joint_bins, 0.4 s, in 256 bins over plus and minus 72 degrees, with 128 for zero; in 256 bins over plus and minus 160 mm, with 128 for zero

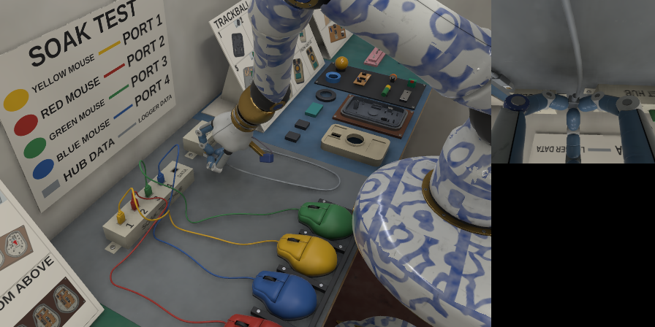R joints -29 53 -37 122 -43 -33 -3, 576 -16 46, 56 1 -83, 38 89 27, 9, tips 0 -15 133, 12 9 133, -6 4 128. Torso joints 586. Base. Camera 131 616 675, 37 -66 -65, -87 -49 0

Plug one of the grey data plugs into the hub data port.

115 126 131 124 137 143 135 0 128 128 128 128 128 128 128 128 128 128 128 128 128
